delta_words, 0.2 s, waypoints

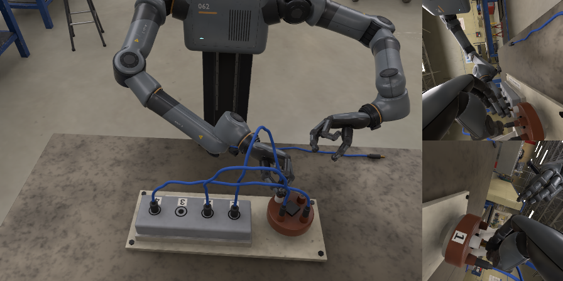R 179 722 537, 12 36 -92, 99 -8 10, 0, tips 17 42 121, 24 55 126, 6 44 121, -14 43 55. L 308 675 633, -47 50 -73, 87 15 -46, 37, tips 16 -20 123, 26 -73 125, 6 -73 125, -13 -40 67. Base. Camera 856, 0 71 71, 100 0 0

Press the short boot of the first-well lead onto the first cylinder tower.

R down 2 near 3 tipaway 8 tipleft 3t505530484i498475488m500492494r500500501 L right 0 open 1t500500500i500500500m500499500r500500500 B500500500
